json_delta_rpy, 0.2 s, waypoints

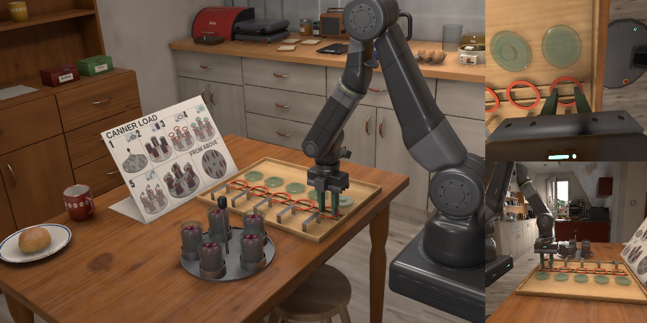R 428 -21 786, 0 0 -100, -100 0 0, 31. Base. Camera -292 1112 1536, 62 -68 -40, -76 -65 -8

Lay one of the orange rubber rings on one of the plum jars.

{"arm": {"position": {"x": -0.1, "y": 0.2, "z": 5.3}, "rotation": {"roll": 0.0, "pitch": -0.1, "yaw": 0.0}, "grip": 0.32}, "base": {"forward": -0.1, "left": -0.1, "turn_left": 0.0}}
